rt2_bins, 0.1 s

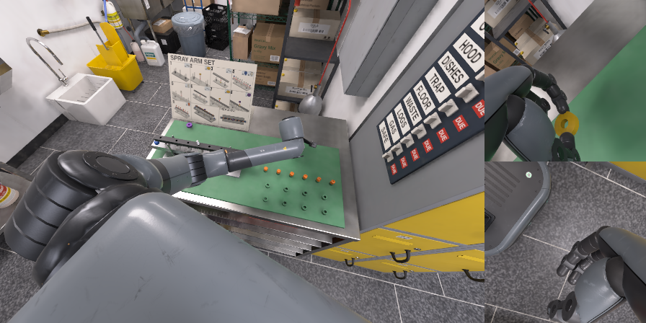R 13 -337 641, -78 0 -62, 62 1 -78, 32, tips 17 23 124, 26 71 125, 6 71 124, -15 71 121. L 646 99 935, 0 1 -100, -100 -10 0, 12, tips 17 -26 107, 26 -65 109, 6 -44 66, -13 -41 58. Base. Head 31 57. Camera 110 35 1559, 46 27 -84, 51 -86 0

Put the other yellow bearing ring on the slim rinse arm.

0 128 128 128 128 128 128 172 128 128 128 128 128 128 128 128 128 128 128 128 120 144 134 127 128 130 233 128 128 128 128 128 128 128 128 128 128 128 128 128 128 128 128 128
